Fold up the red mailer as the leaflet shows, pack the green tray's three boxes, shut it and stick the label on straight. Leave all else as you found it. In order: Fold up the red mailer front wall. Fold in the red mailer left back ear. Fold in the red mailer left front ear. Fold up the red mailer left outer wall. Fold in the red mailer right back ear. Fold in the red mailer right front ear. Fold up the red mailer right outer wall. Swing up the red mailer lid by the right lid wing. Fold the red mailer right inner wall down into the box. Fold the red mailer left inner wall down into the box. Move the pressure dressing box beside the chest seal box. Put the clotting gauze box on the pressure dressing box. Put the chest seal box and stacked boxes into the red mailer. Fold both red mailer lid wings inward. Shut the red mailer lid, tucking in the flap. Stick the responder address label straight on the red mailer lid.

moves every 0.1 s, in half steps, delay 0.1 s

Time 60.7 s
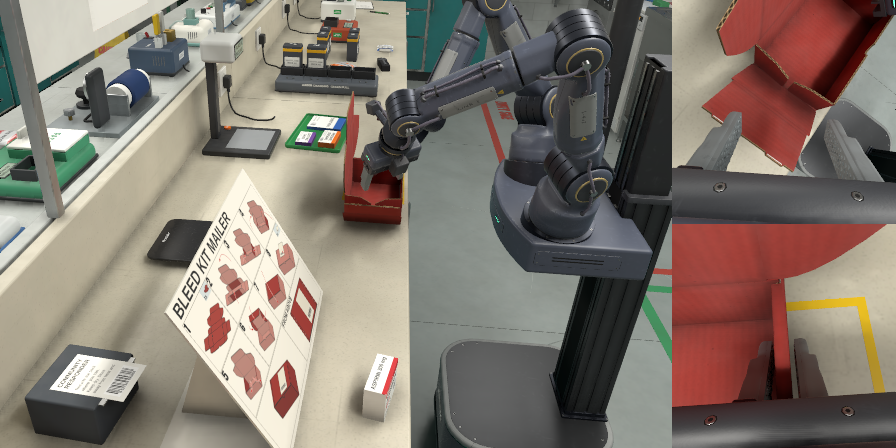C531 R527685626437577510510496599017e594570639 L530652551487583554587483547073e605566511

L486506463543438482500
L483526470542438480500
L481534474542440480500
L478536475542440480500
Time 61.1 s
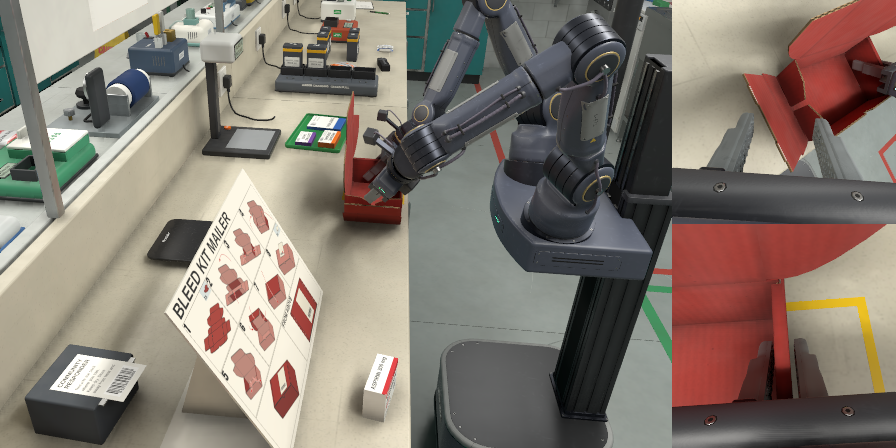C531 R527685626437577510510496599017e594570639 L527654543469567567554454571052e608567506

L478536475540442479500
L482540477538444480500
L486546478534450483500
L493562492522468490500
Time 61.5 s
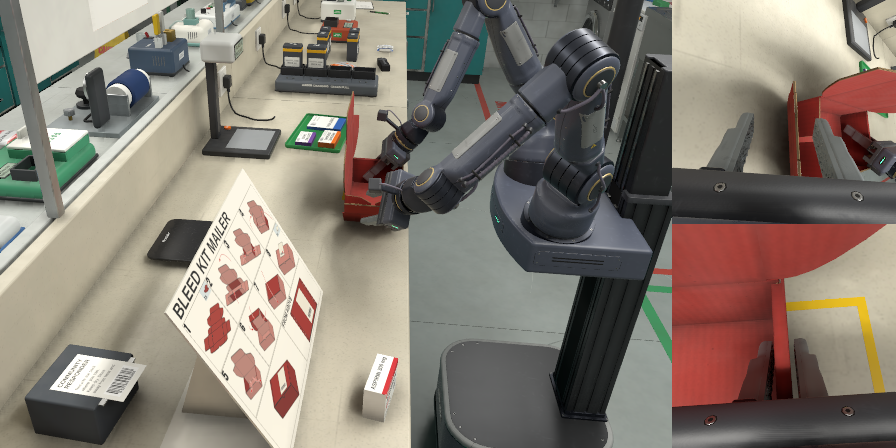C531 R527685626437577510510496599017e594570639 L522663538449553567515428568052e604572501

L499574508
L501552512
hold
hold
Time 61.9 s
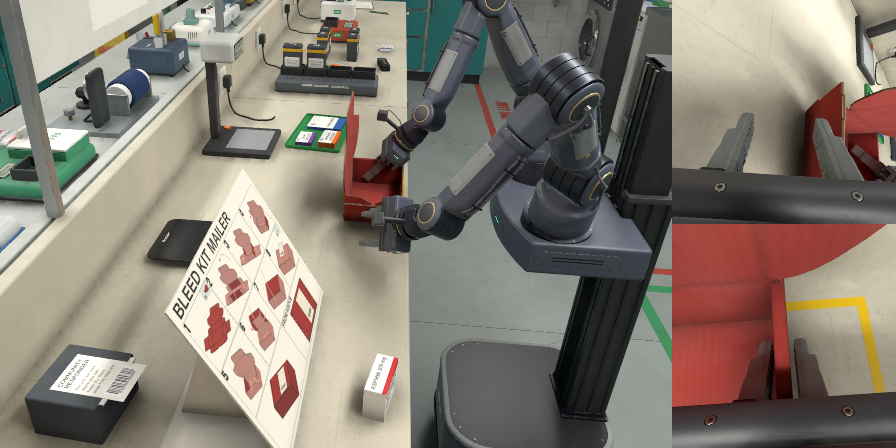C531 R527685626437577510511496599017e594570639 L521675538444550566506423564052e598580494

L502498501
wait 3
L499498502
hold
hold
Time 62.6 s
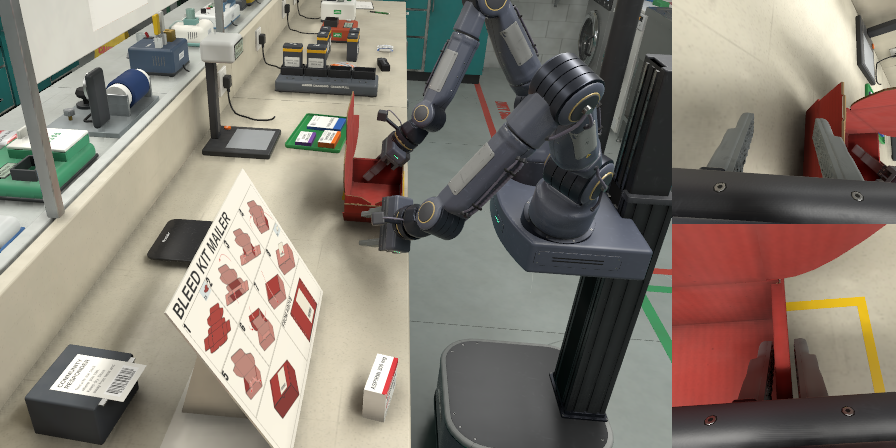C531 R527685626437577510511496599017e594570639 L521675538444550566507423564052e597580494

hold
L503484517498502499500
L504468535
L505464546496504498500
L507466547496504498500
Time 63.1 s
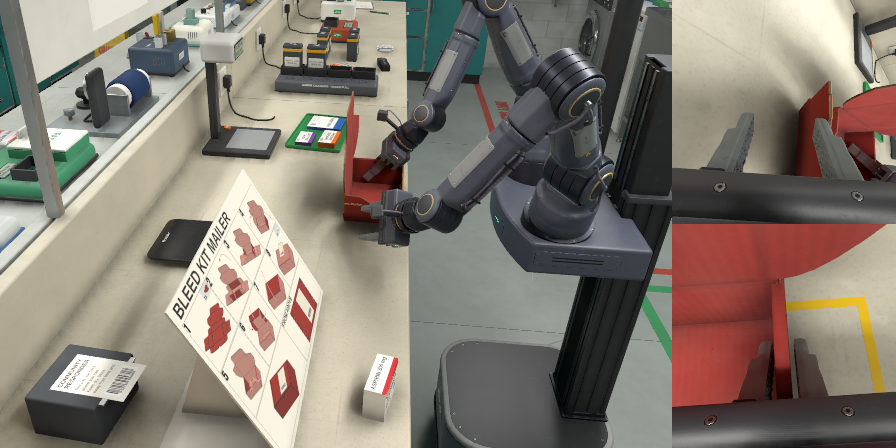C531 R527685626437577510511496599017e594570639 L521671542445551566507424565052e599578496

L507470547494502499500
L508474550494502499500
L507480552494502499500
L507484553496502500500
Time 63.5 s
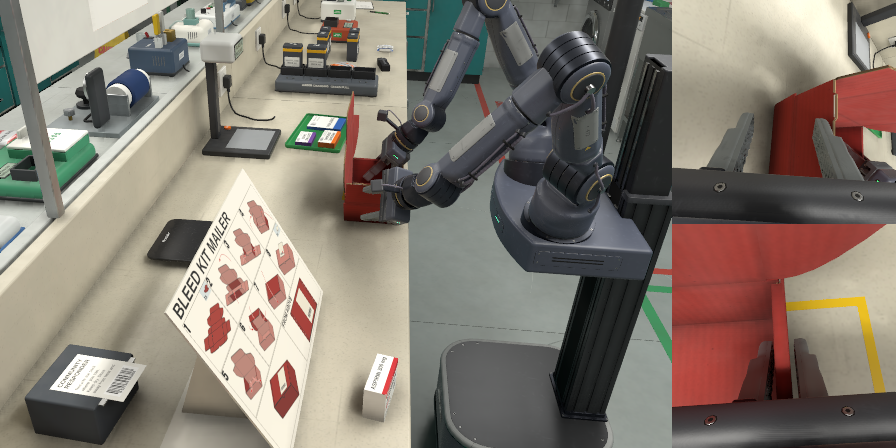C531 R527685626437577510511496599017e594570639 L522665552446554565507426567052e601573501

L508488554496502498500
L508494554495502498500
L506500549494502499500
L507508543492502499500
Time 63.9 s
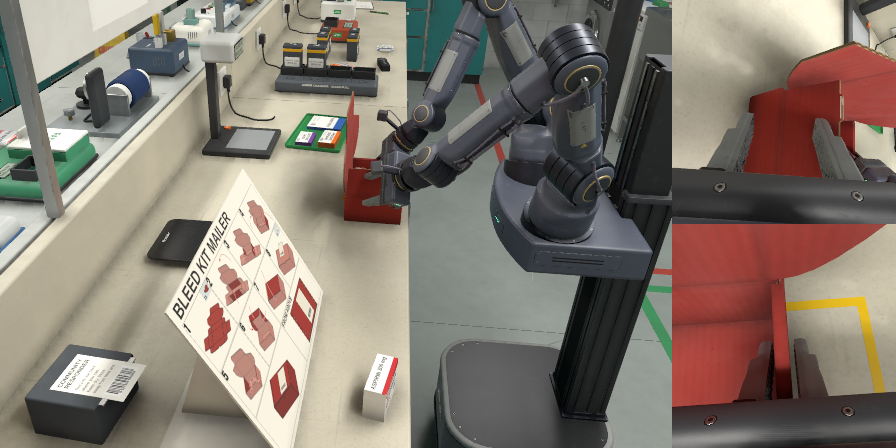C531 R527685626437577510511496599017e594570638 L523663563448557563507429570052e601571505

L507514538488504497500
L506518536484506497500
L506524531476506496500
L506526525469506495500
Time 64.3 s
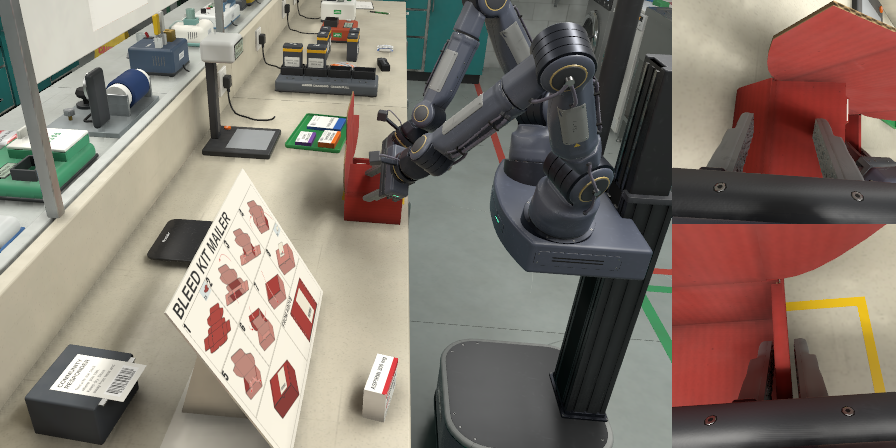C531 R527685626437577510511496599017e594570638 L524666572451563560508435576052e598571507

L505524518467506496500
L505522513467504496497
L502522510465502500500e499474600
L504524506462502502491e502480608
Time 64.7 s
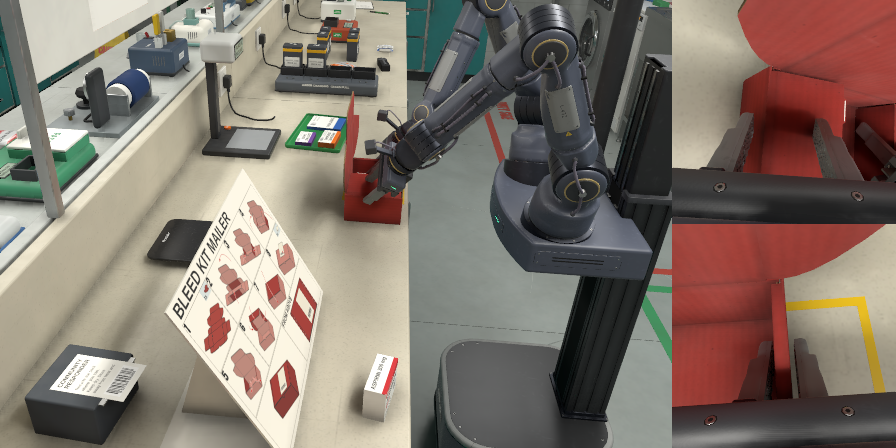C531 R527685626437577510511495599017e594570638 L525671576455577545509454588052e595566524

L499526502460500506500
L495528502461498509494
L487530499466498511500
L487536499474500510495
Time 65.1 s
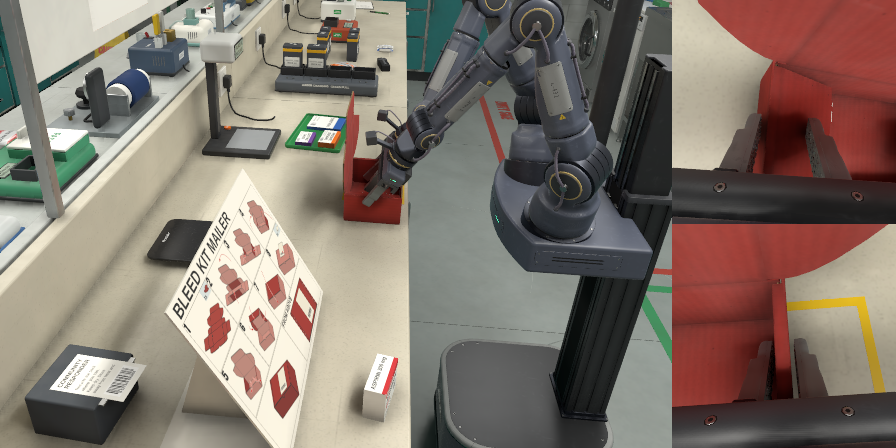C531 R527685626437577510511495599017e594570638 L524675576451585522510481598038e597563549

L489542495479500508500
L494544495480500506500
L497532492486500502500
L501512494494500499488
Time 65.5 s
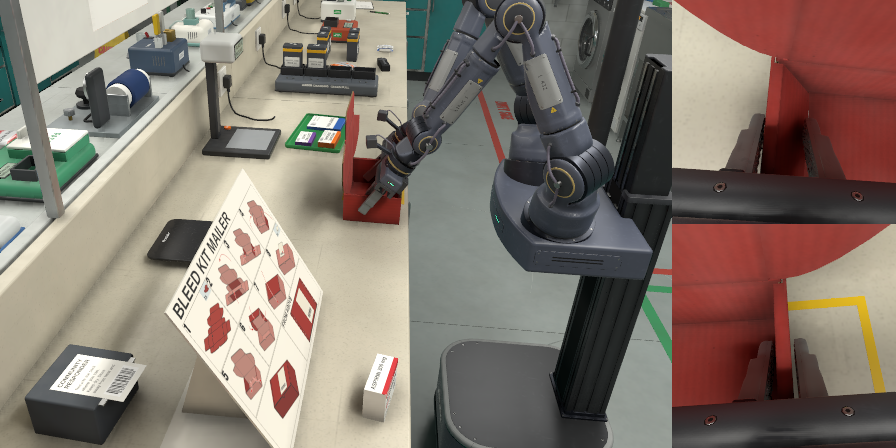C531 R527685626437577510511496599017e594570638 L522683576446584506511500599033e594567566

L501502494501498498500
L500502491505498498490
L500500489507498499490
L499498487504500500490
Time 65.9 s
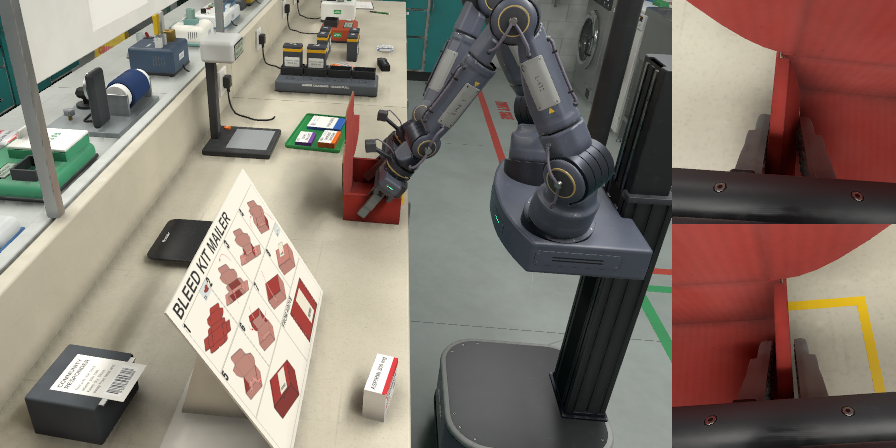C531 R527685626437577510511496599017e594570638 L522684575446584507511499599021e592567564

L500498489500500500500
hold
hold
L502500496491498500497
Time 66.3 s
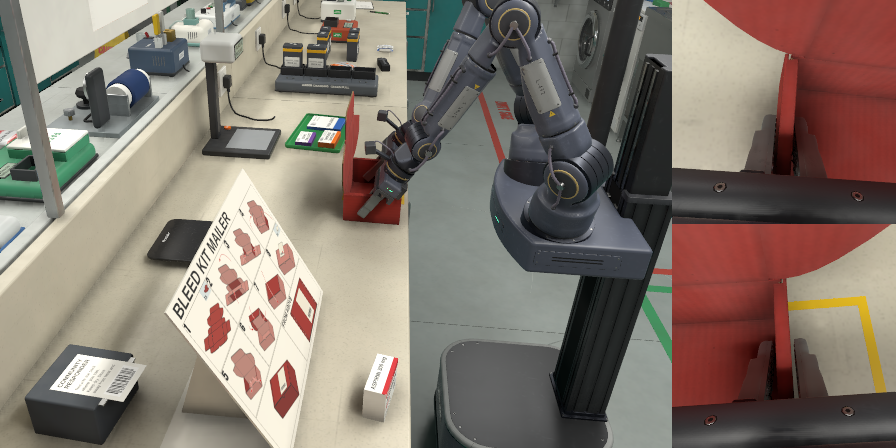C531 R527685625437577510511496599017e594570638 L522684574446584510511496599014e591567559

L502502496484496502497
L502500496488498501497
hold
L501502498498498499497
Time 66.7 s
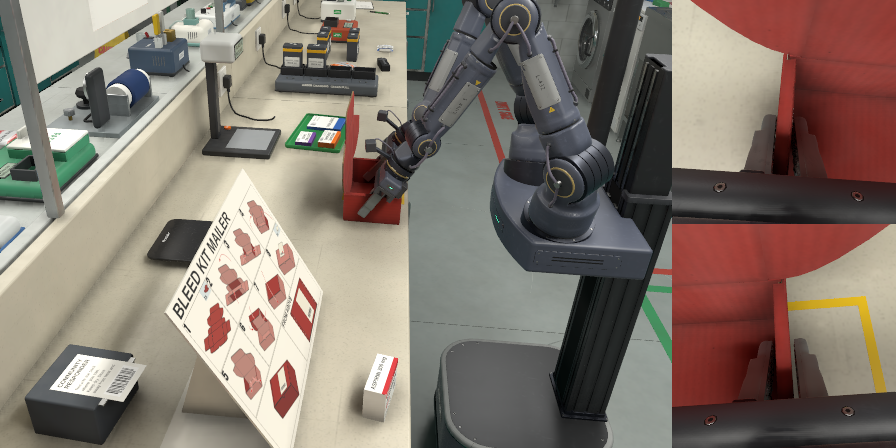C531 R527685625437577510511495599017e594570638 L522684573446584504511502599013e593567566

L501500498
L501500498497498501497
hold
hold
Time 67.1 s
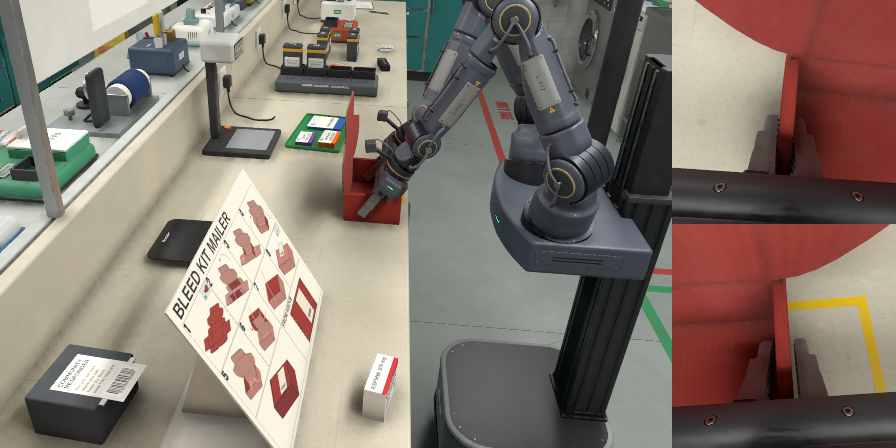C531 R527685625437577510511495599017e594570638 L522684573446584505510501599010e593567566

L500502500497498516500
L500504500496498529497
L504510502496498523497
L504516502
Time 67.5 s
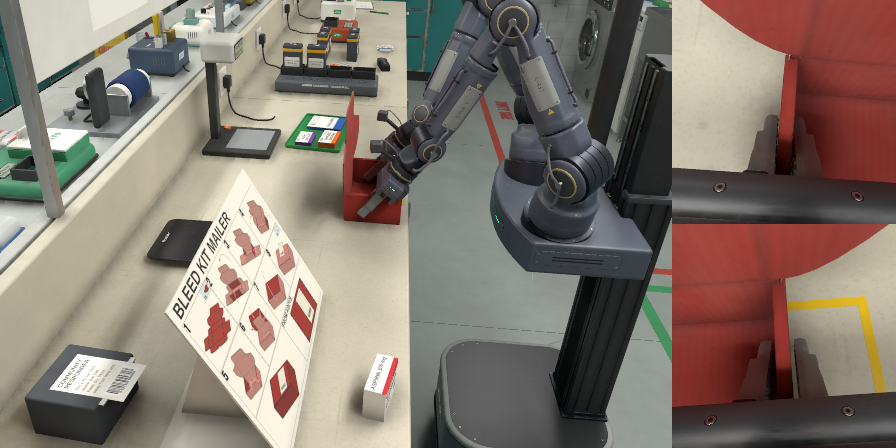C531 R527685625437577510511495599017e594570638 L521684573438578505511503599010e591568563

L504522502496496505500
L504528502497496503508
hold
hold
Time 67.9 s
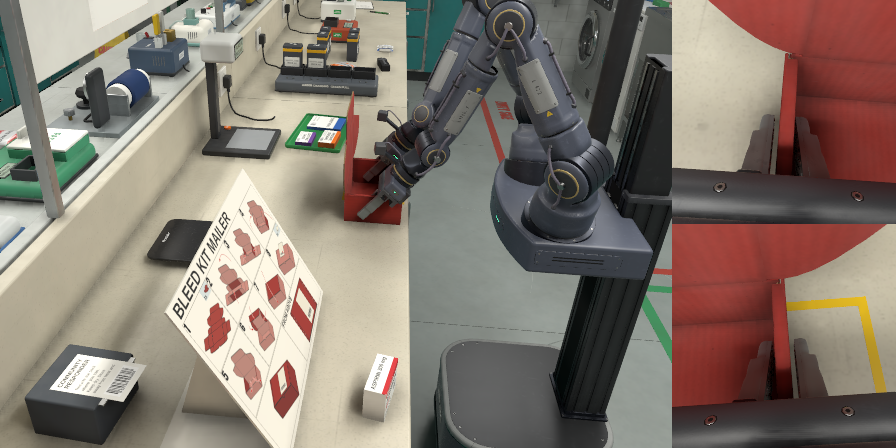C531 R527685625437577510511495599017e593570638 L521685573436576505510502599018e589568562

hold
L501520503497498507500
L501522503
L501524503
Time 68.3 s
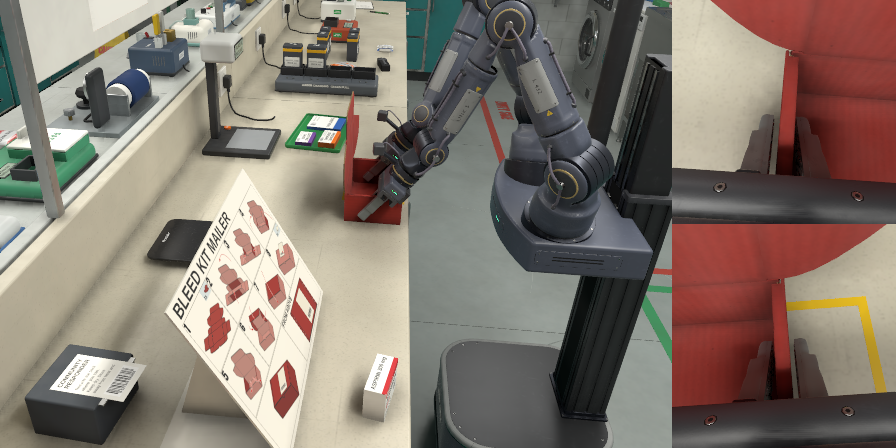C531 R527685625437577510511495599017e594570638 L521685573437578504510503599018e590568563

L501526503
L500528504
hold
hold
hold
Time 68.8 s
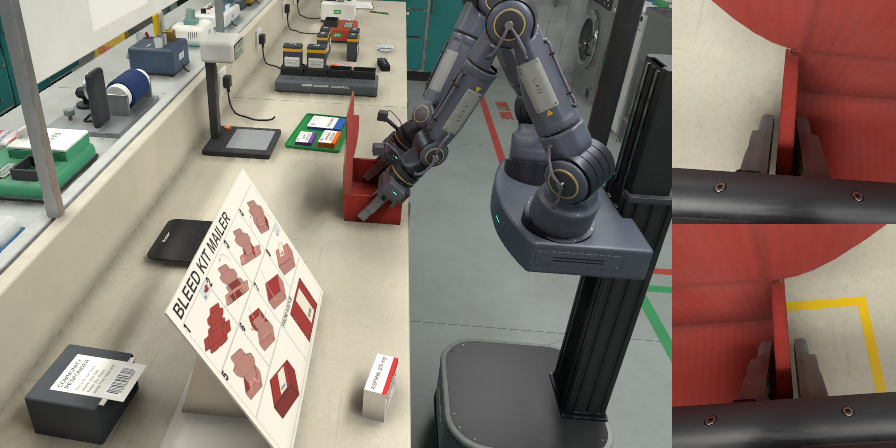C531 R527685625437577511511495599017e593570638 L522685573438578504510503599018e590569563

hold
Re495506476
Re501504459
Re503506455
R501508498502500505511e503506460 L501524503497498512511
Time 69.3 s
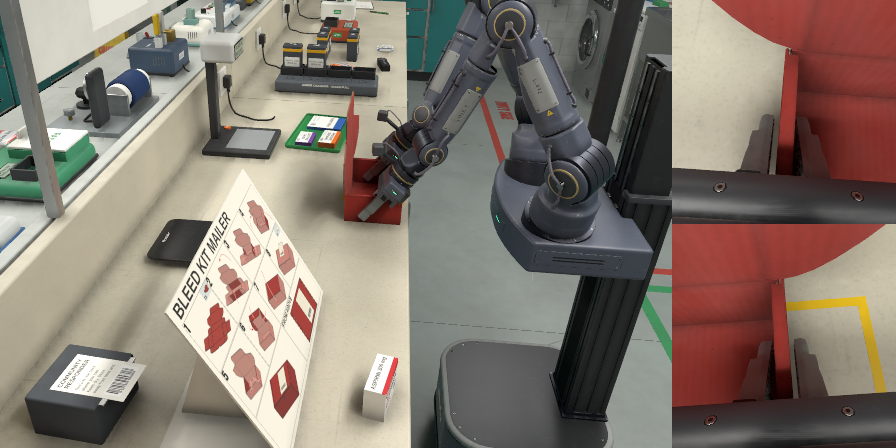C531 R527685625437577511511495599017e595569634 L522685573438579504510503599018e590569563

R502502496502502505500e506502472 L500508504
R509490495e515496482 L505486504
R531464490e545476487 L530456502
R555436490 L556428497
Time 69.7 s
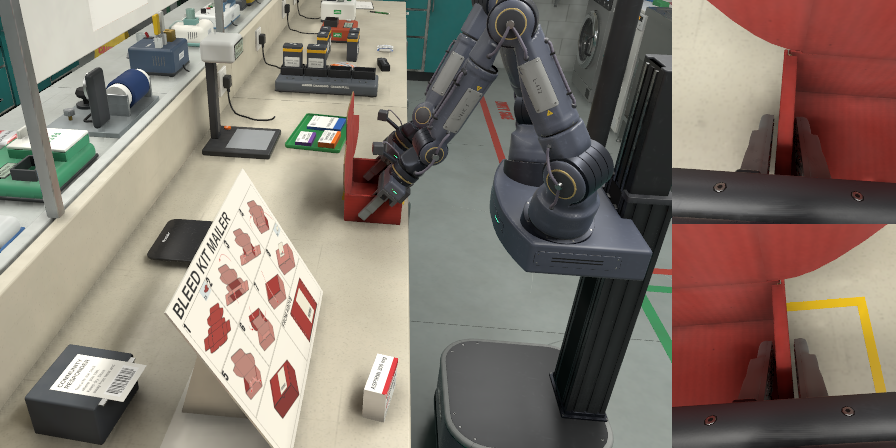C531 R527684625437577511511495599017e599569627 L522684573438578504511504599023e592568564

R569420494 L571416488499500506500
R565428503499498502500 L565424479501506503500
R550448516493482497500 L550446463506524496500
R540466529487464494500 L536464448509542489500
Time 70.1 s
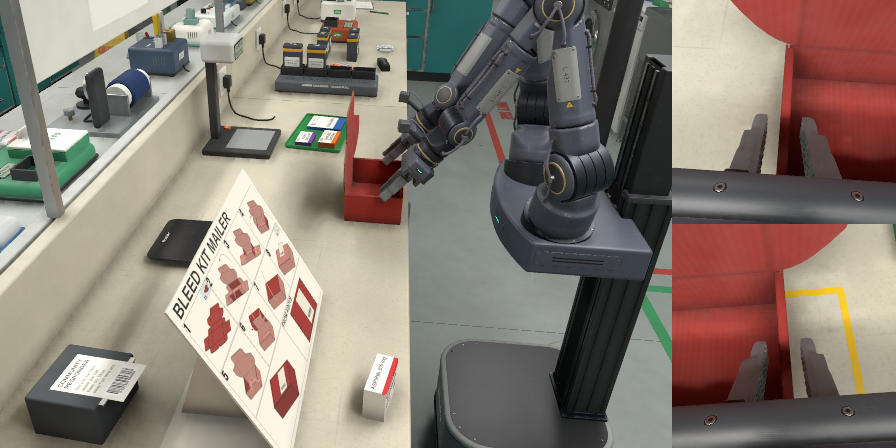C531 R540669624435575511511495599028e619559629 L535669571435576504512504599029e614558561

R533478539485458493500 L528476438508548486500
R531484543487458494500 L526478437508546488500
R531484547487460494500 L526476437507544490500
R533482552485456493500 L529474430509548489500
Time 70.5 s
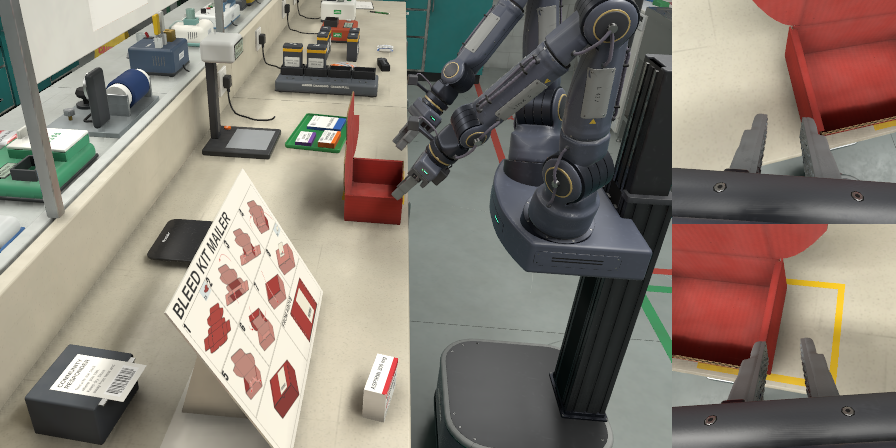C531 R547664631439578485483505598028e629556655 L541663559447580529543496590029e622558524

R539480559484450493500 L531472426510550487500
R542480563484448493500 L520482450508534493500
R542480558484450491500 L508494482
R527488537490468493500
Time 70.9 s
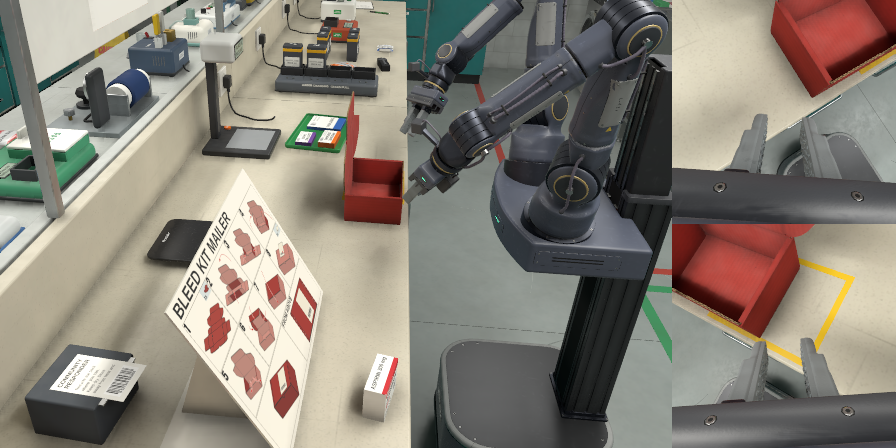C531 R555660644453577457450517585028e637558668 L547657545465580548568487572029e627559516

R510496511
R501500498
hold
hold
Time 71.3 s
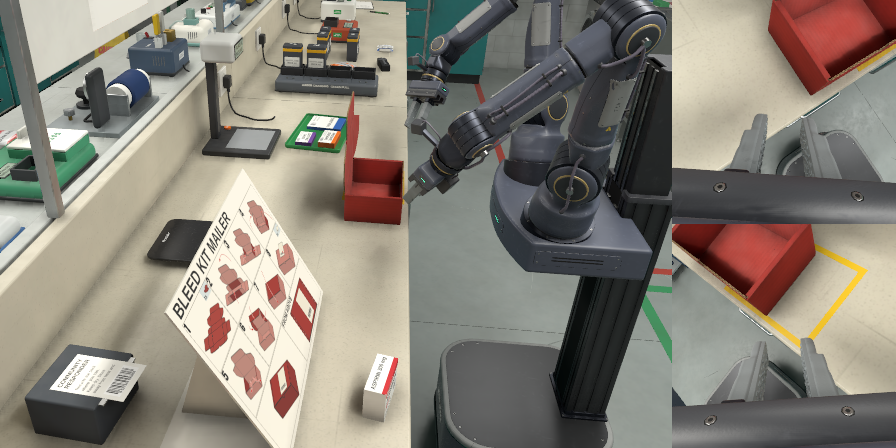C531 R558658648462577448439522576028e635558668 L547657545466581548568486572029e627559516

hold
R503500499
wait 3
B504500500
B517500500
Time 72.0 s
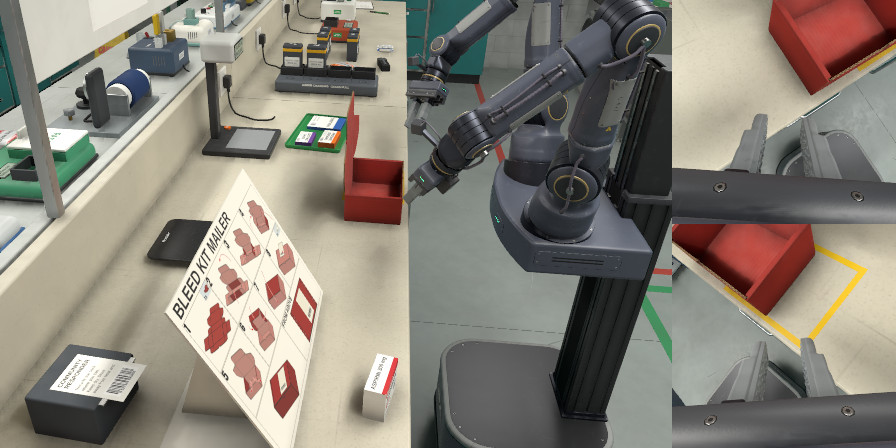C531 R558658648462577448440522577028e635558668 L547657545466581548568486572029e627559516

B531500500
B539500500
B536500500
B522500500
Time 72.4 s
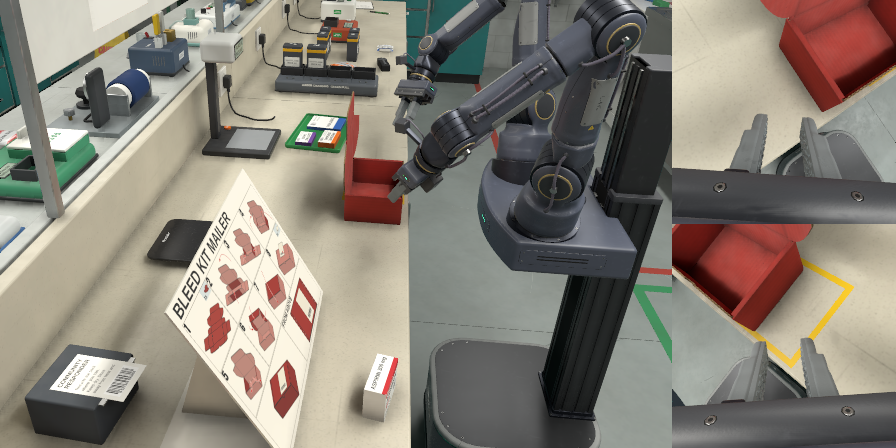C531 R547658649462577448440522577028e624558669 L536657546465581548568486572029e616559517

hold
R513496499499500502500
hold
hold
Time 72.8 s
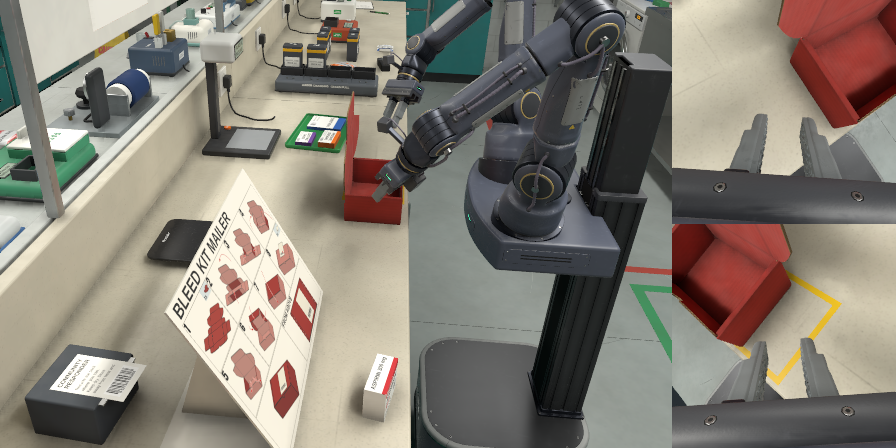C531 R542658650462576448440522576028e619558670 L531657546465580548568487572029e611559517

hold
hold
hold
R480506526512486497533
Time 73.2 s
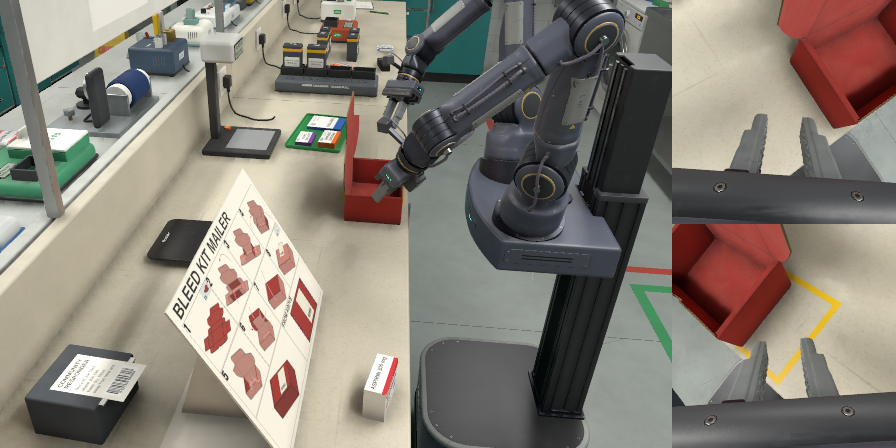C531 R542659650462576448440523576028e618558670 L530658547466581548568486572029e610559518

R452516553527472494500
R438522564532466492500
R440520565530468492500
R444518567532468492500
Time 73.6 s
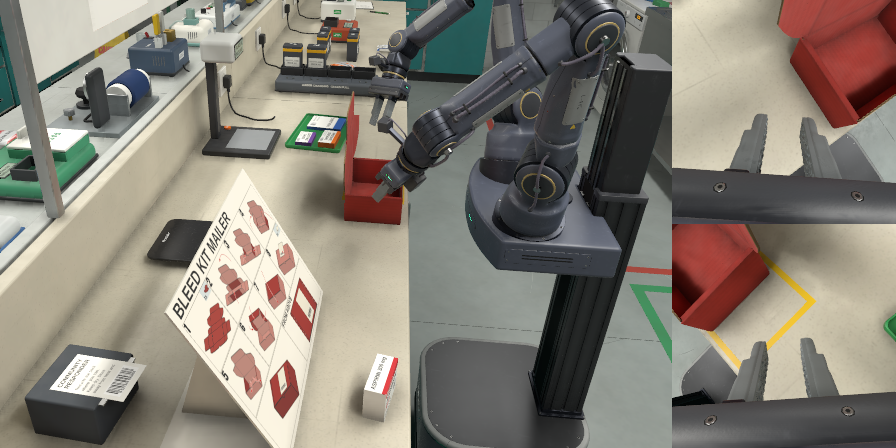C531 R533661659473585455428514568031e604560664 L530658547466581548568486572029e610559518

R444518567531468494500
R442516566531468494500e417538476
R441518568532466492500
R442516566532468492500
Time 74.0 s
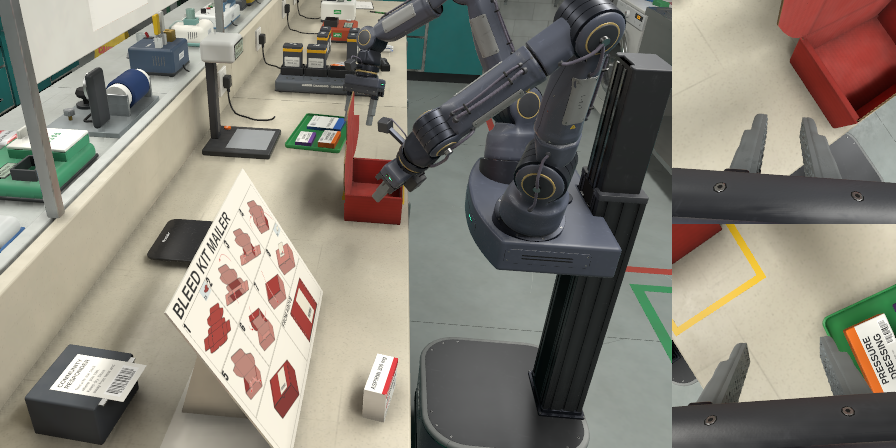C531 R520665673488595471414504551061e584567658 L530657547465581548568486572029e611559518

R441516568531468494500
R441516568531468494500
R445514563529470493500
R465508539520480496500
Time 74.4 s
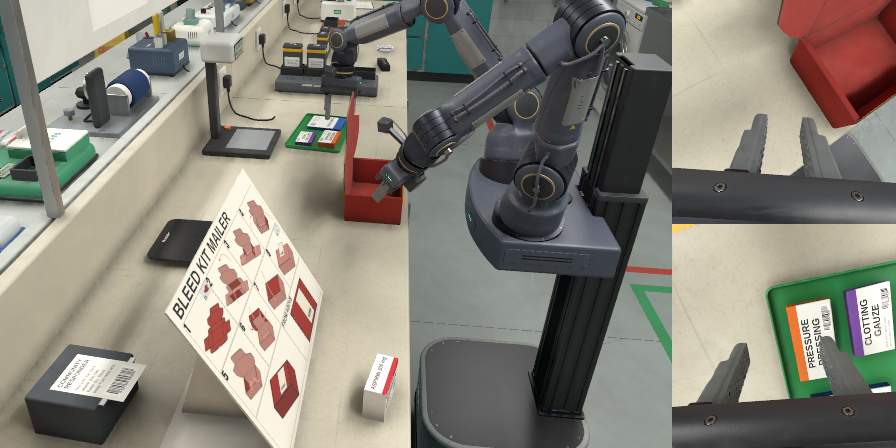C531 R507669688498600492404500529061e569577656 L530657547465581548568486572029e611560518

hold
R502498501
hold
hold
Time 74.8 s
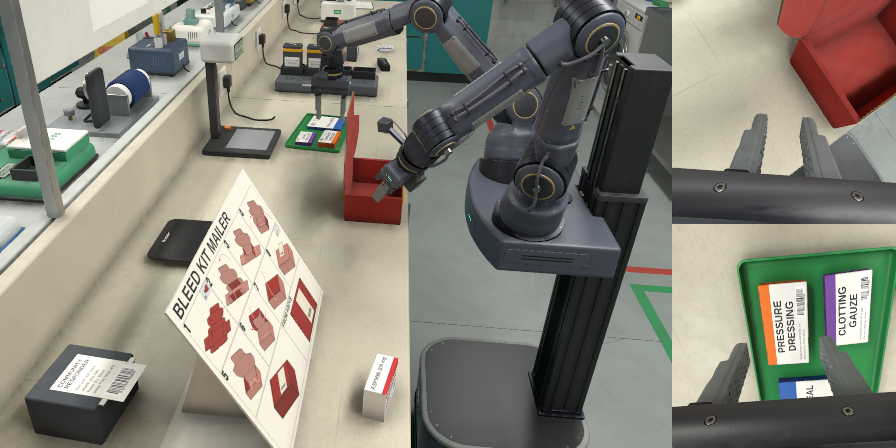C531 R502670693501600500402501520061e565582656 L531657547465581548568486572029e611560518

hold
R502518501
R502540501e484516497
R502552501e479522497
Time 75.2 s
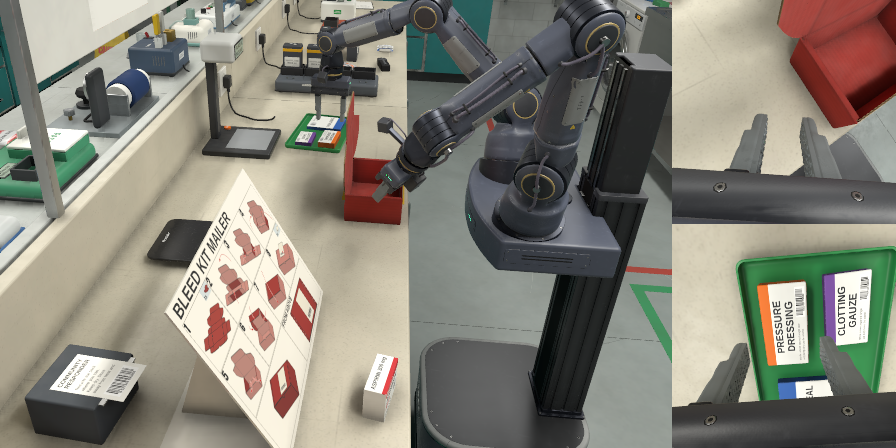C531 R502672693500600500402500520061e564582656 L530657547466581548568486572029e611559518

R501550503e482522501
R502540501
R502532501
R502528501
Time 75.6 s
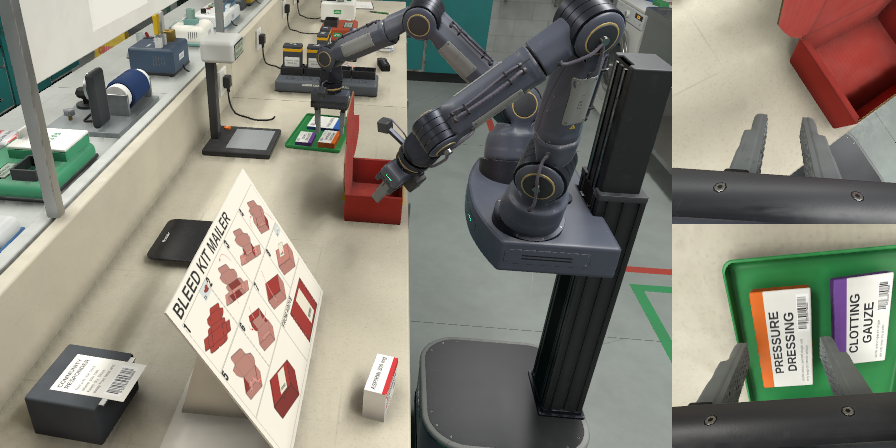C531 R502682693500600500402500520061e560586656 L530658547466581548568486572029e611559518

R503526499500502500497
R503516499
hold
R503500499499500502497
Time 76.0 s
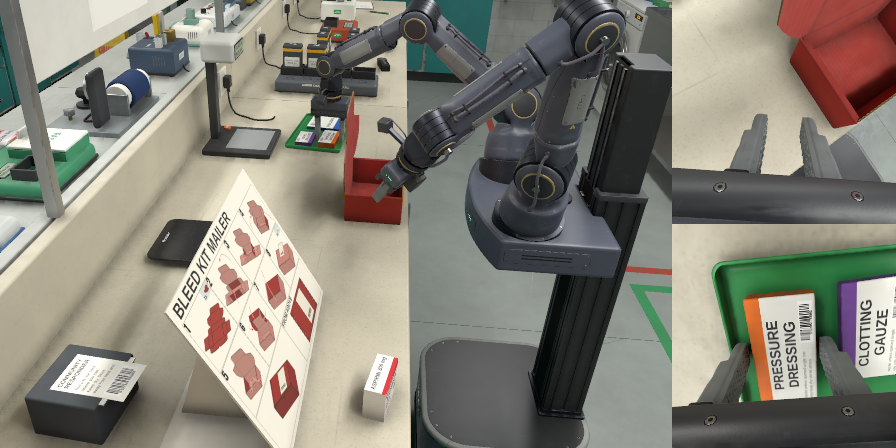C531 R502688693500600500402500521058e559589657 L530658547466581548568486572029e611559518

R503498499
R502498501500500500497
R502498501
R502498501500500500497
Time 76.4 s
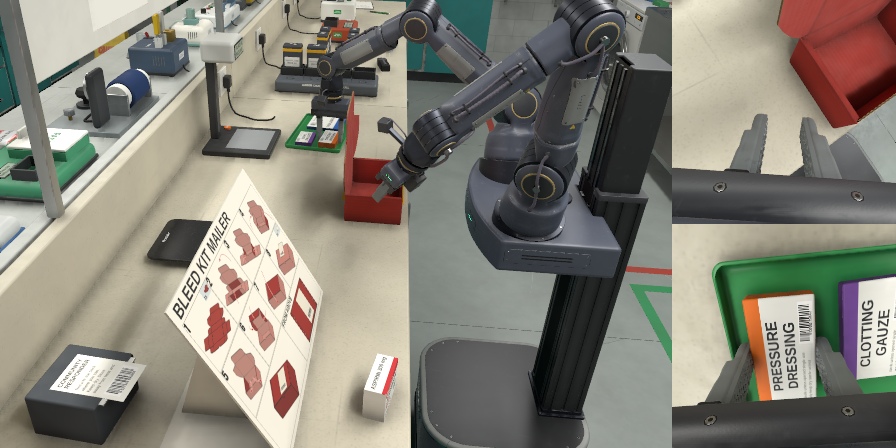C531 R502688693500600500402500521052e559589657 L530657547466581548568486572029e611559518

hold
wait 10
R503496499
hold
hold
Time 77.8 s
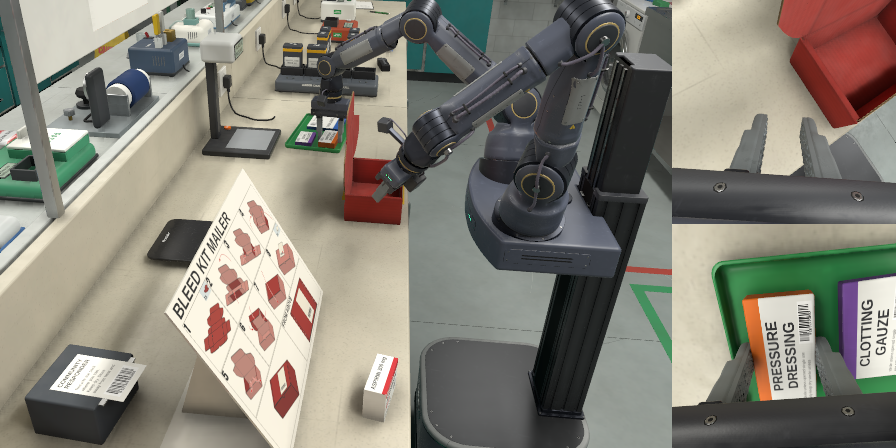C531 R502688693500600500402500521051e559588657 L530658547466581548568486572029e611559518

hold
R503470508500508500500
R501446518500520500500
R499454532500542500500
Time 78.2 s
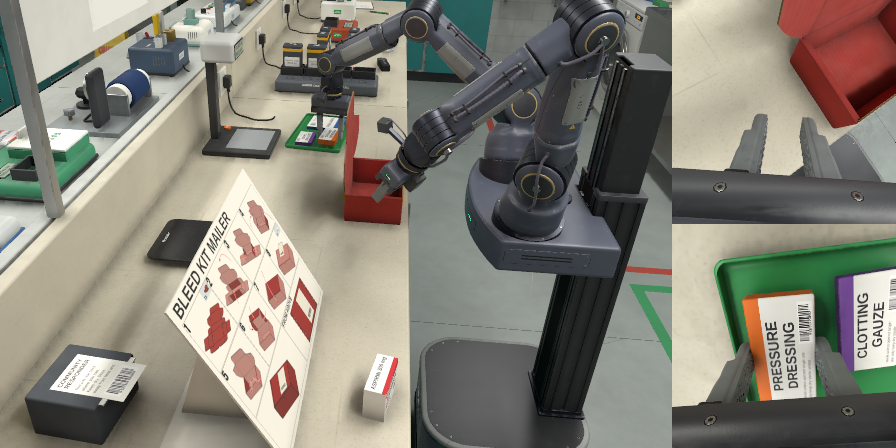C531 R502684694500600500403500525051e560588657 L530658547466581548568486572029e611559518

R499484546500560500500e487518505
R498498552500568500500e481528509
R498498554500572500500e480530515
R498498554500572500500e483532519
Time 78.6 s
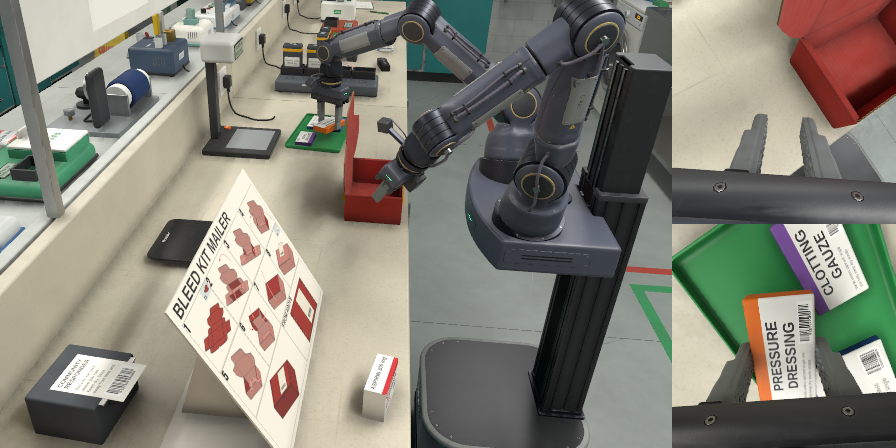C531 R501680704500600500423500564051e558589659 L530658547466581548568486572029e611559518

R498498554500570500500
R498498552500570500500
R498496552502570501500
R499498555502572501500
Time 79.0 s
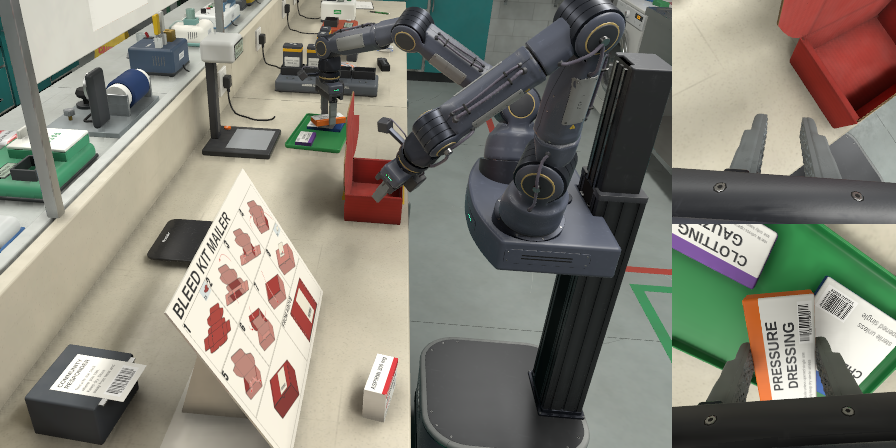C531 R501680715500600500466500594051e555596663 L530658547466581548568486572029e611559518

R498500552499568502500
R499512546499560502500
R500522535500548500500
R500522520500528500500
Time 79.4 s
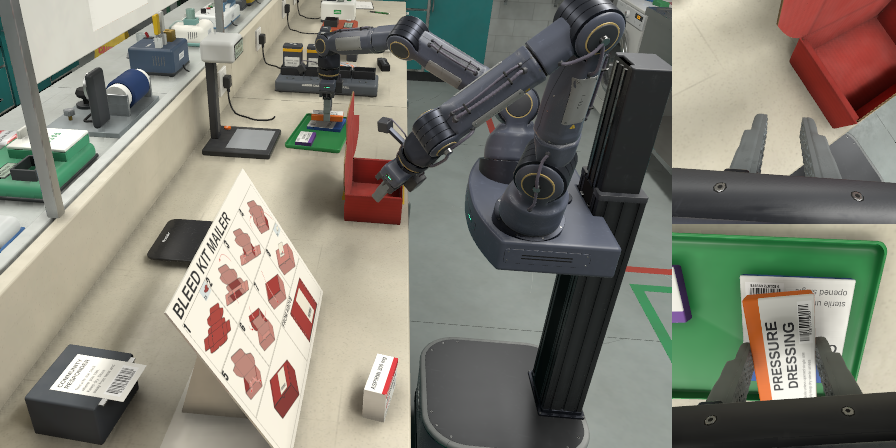C531 R500682726500600500513500599051e553603670 L530657547466581548568486572029e611559518

R501516507
hold
hold
R501498498
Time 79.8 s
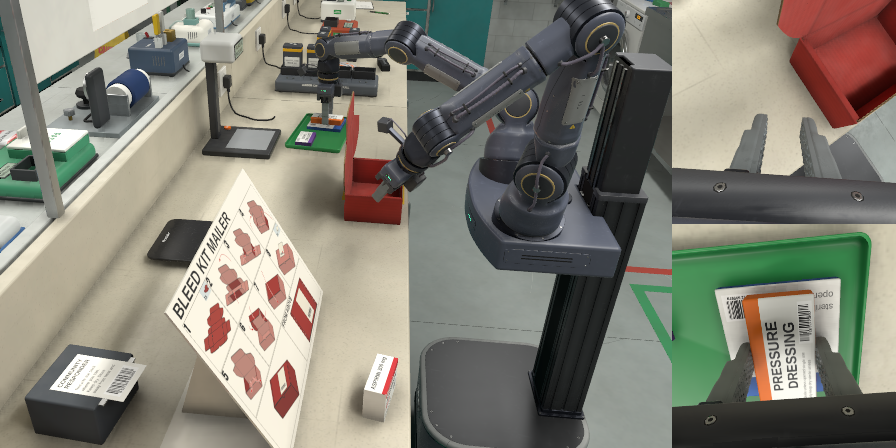C531 R500685728500600500521500598051e552607673 L530657547466581548568486572029e611559518

hold
hold
hold
R503498499500500500515
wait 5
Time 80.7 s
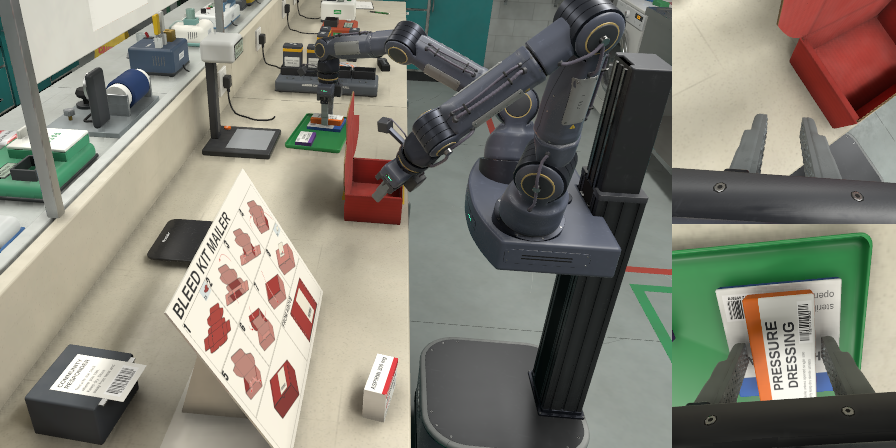C531 R500685727500600500520500598066e552607673 L530657547466581548568486572029e611559518

hold
hold
R502480496e499498493
R499444493500498500500e504484491
R493432481500482500496
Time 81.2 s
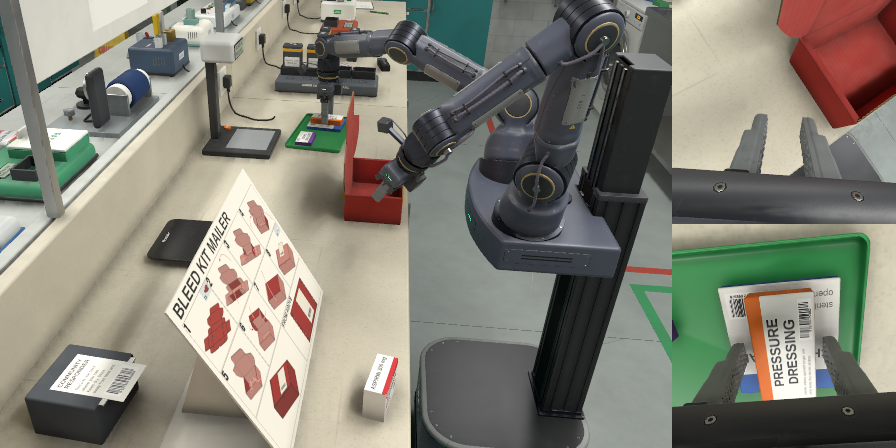C531 R500682727500600500520500598066e552606672 L530658547466581548568486572029e611559518

R488452468500454500500
R482478457500434500500
R480490452500430500500
R479492449500430500500
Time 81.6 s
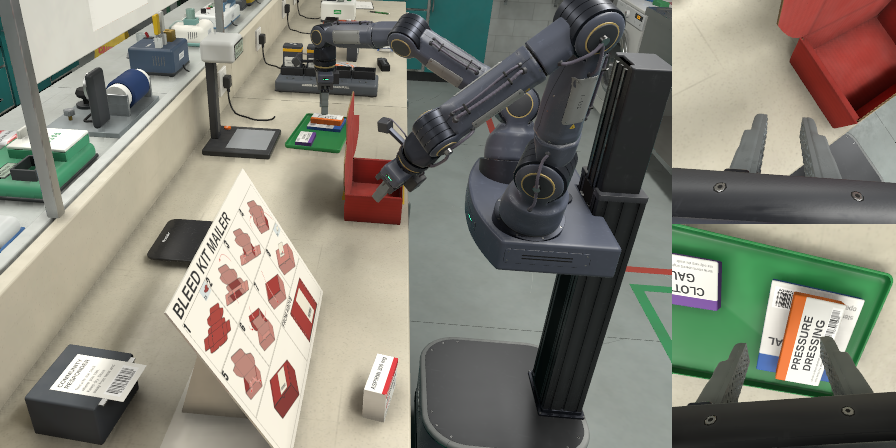C531 R496673720500600500485500599062e554601669 L530658547466581548568486572029e611559518

R477492448500428500500
R477492448500428500500e496496474
R477492448500428500500e496498474
R477492448500430500500
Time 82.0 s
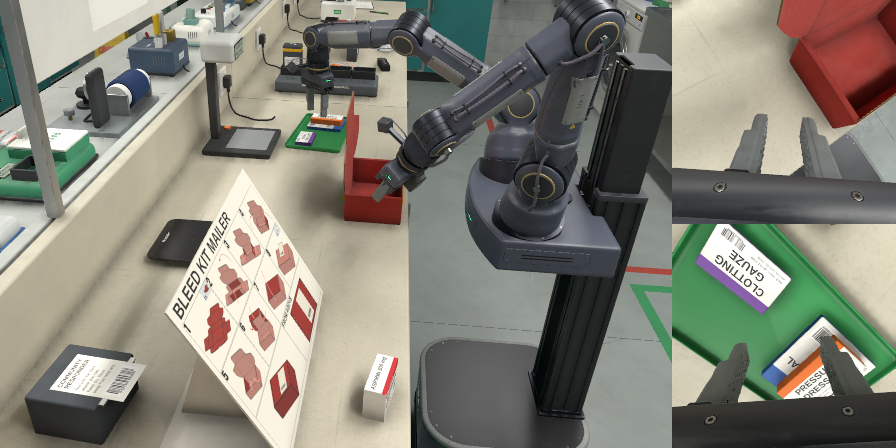C531 R491672709500600500437500577062e554599664 L530657547466581548568486572029e611559518

R479492449499428502500
R479492449499430502500
R479492449500430500500
R483492459500444500500
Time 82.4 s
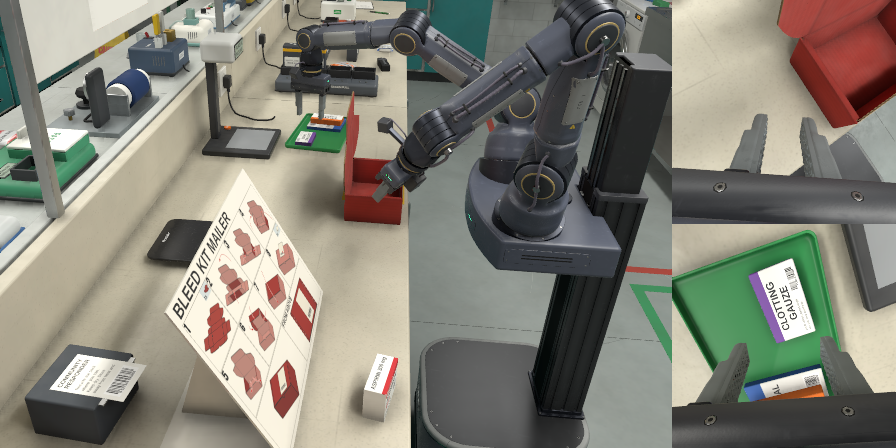C531 R486671698500600500406500535062e554597661 L530657547466581548568486572029e611559518

R494496480500472500500
hold
hold
hold
R502520501
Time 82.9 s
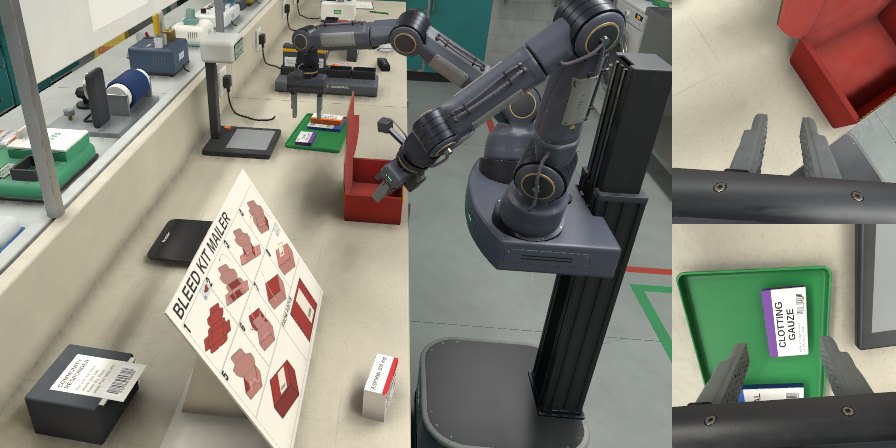C531 R484670694500600500401500516062e553597659 L530658547466581548568486572029e611559518

R502540501
R504550502e489520495
R502548501e488522492
R503542499
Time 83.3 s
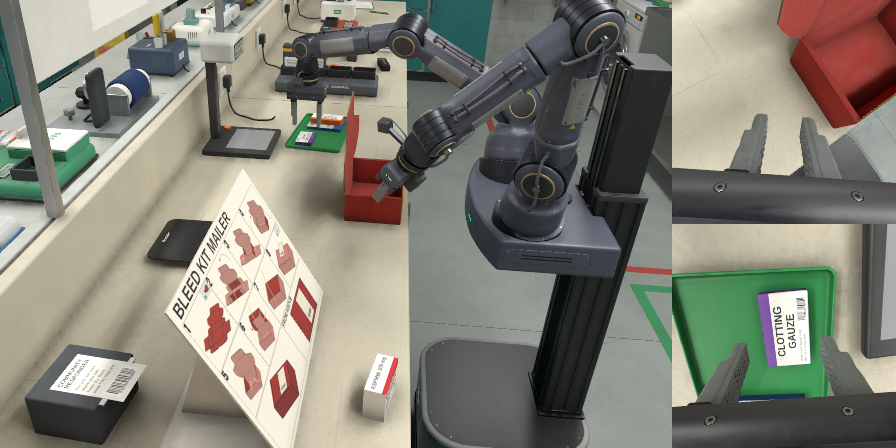C531 R484677694500600500401500517062e552600659 L530658547466581548568486572029e611559518

R503534499
R503530499
R503526499500498500497
R502514501
